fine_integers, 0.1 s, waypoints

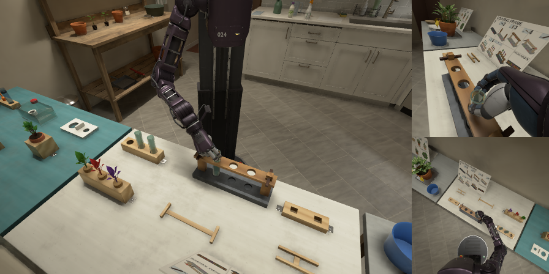R 476 -81 152, -7 51 -86, 99 17 1, 23, tips 13 21 104, 20 56 105, 5 57 106, -9 36 47, -18 35 43. Base. Camera 1035 -156 724, -75 5 -66, 7 100 0
47600,-8063,15199,-17318,-20596,-4994,2324,1287,2092,10438,2025,5609,10514,523,5743,10551,-868,3573,4670,-1825,3493,4287,0,0,0

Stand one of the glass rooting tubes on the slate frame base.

47631,-8079,13884,-17454,-20476,-4925,820,1319,3277,10145,1953,5186,10418,545,5055,10331,-897,3514,4714,-1771,3412,4357,14,21,0
